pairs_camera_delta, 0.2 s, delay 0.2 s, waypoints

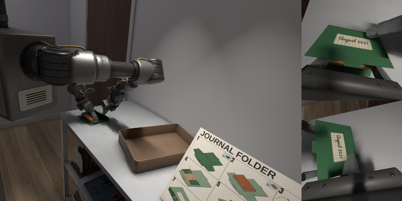R -297 74 1142, -53 57 63, 67 -17 72, 0. L -376 91 1122, 21 74 63, 69 34 -63, 101. Base. Camera 561, 14 -93 -35

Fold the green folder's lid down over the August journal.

R: position x=-10 y=-6 z=-3 rotation rx=+0.3 ry=+0.4 rz=+0.4 | L: position x=+0 y=+4 z=+3 rotation rx=+0.1 ry=+0.0 rz=+0.2 grip=+1 | base forward=+0 left=+0 turn_left=+0.0
